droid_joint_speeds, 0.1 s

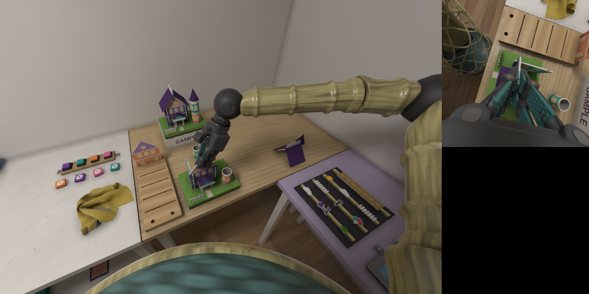R joints 104 31 82 123 113 63 -34, 508 99 161, -21 35 -91, 87 50 0, 2. Torso joints 589. Base. Head 5 45. Camera 131 6 620, 71 6 -70, 8 -100 0

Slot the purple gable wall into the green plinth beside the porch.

[0.00, 0.00, 0.00, 0.00, 0.00, 0.00, 0.00, 0.84, 0.000, 0.000, 0.000, 0.00, 0.00, 0.00]
